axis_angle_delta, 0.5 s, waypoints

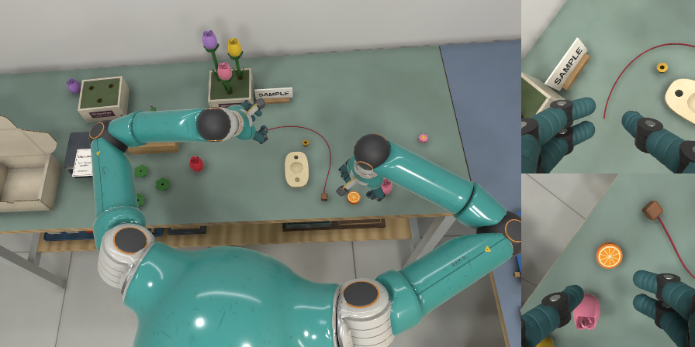R 438 -192 837, 15 2 -99, 54 84 9, 42, tips 0 -30 146, 12 29 147, -12 29 147. L 532 91 894, 59 -18 -79, -64 -70 -31, 22, tips 0 21 146, 12 -19 147, -12 -19 147. Base. Camera -85 -172 1908, 42 19 -89, 26 -96 -9

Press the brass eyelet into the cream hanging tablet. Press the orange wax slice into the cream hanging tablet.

right position: -0.5 0.9 -3.2; rotation: -0.13 0.44 0.89 17.7; gripper: 4.3; thumb: 0.0 0.0 0.0; index: 0.0 0.0 0.0; middle: 0.0 0.0 0.0
left position: 1.5 -5.8 -4.0; rotation: 0.09 0.99 0.14 15.7; gripper: 2.2; thumb: 0.0 0.0 0.0; index: 0.0 -0.1 0.0; middle: 0.0 -0.1 0.0
base: -0.1 0.0 0.0
